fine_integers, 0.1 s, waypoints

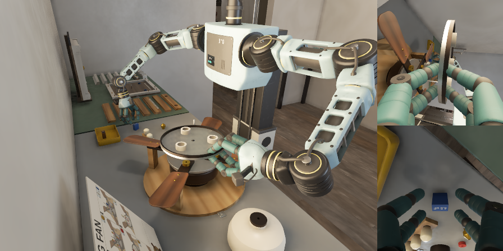R 423 -391 42, -14 20 -97, -81 -59 0, 43, tips 19 -30 131, 19 30 131, -19 30 131, -19 -30 131. L 371 429 297, 36 -91 -23, 8 -21 97, 0, tips 18 10 129, 19 -5 130, -19 -7 129, -19 9 130. Base. Camera 645 859 631, -37 -81 -46, -91 42 -1
42334,-39114,4189,-26821,13686,3346,4288,1872,-2954,13131,1857,2954,13128,-1857,3010,13140,-1857,-3029,13136,37104,42928,29673,17761,3388,2678,0,1791,1011,12920,1857,-540,12960,-1857,-680,12855,-1857,911,12972,0,0,0

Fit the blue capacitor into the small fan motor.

42097,-38809,1803,-26753,13863,3279,4217,1790,-2933,13084,1857,2906,13162,-1857,2863,13182,-1857,-3054,13140,37094,43024,29669,17708,3379,2684,0,1856,-1562,11371,1757,3065,10152,-1857,2536,10543,-1857,-3067,9482,29,-40,1
